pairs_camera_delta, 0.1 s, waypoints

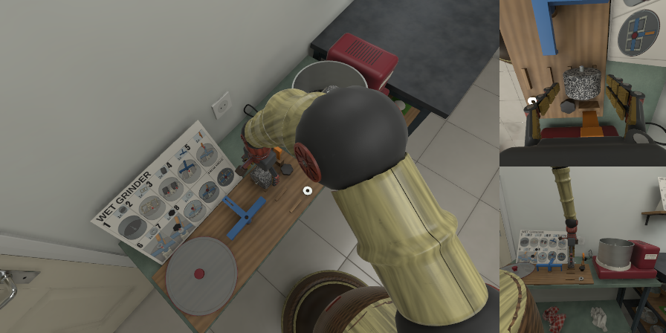R 45 23 937, 9 39 91, -74 -58 33, 100. Base. Camera 951, -10 -40 -91

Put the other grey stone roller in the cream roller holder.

position x=+1 y=+5 z=+12 rotation rx=-0.1 ry=-0.1 rz=+0.0 | base forward=+1 left=+1 turn_left=+0.0
